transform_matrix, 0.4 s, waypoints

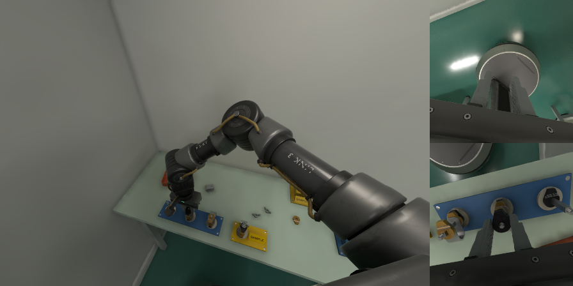R 465 26 85, 0 0 -100, 48 88 0, 27. L 190 260 18, 0 0 -100, 50 -87 0, 30. Base. Camera 132 -17 748, 73 -15 -67, -21 -98 0
right matrix: -0.879 0.477 -0.005 0.465 0.477 0.879 -0.001 0.026 0.004 -0.003 -1.000 0.085; gripper: 0.027
left matrix: 0.865 0.501 -0.001 0.190 0.501 -0.865 0.000 0.260 0.000 -0.001 -1.000 0.018; gripper: 0.030
base: 0.000 0.000 0.000

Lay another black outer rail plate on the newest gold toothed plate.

right matrix: -0.878 0.478 -0.003 0.465 0.478 0.878 0.000 0.026 0.003 -0.001 -1.000 0.082; gripper: 0.000
left matrix: 0.865 0.501 -0.001 0.190 0.501 -0.865 0.001 0.260 0.000 -0.001 -1.000 0.018
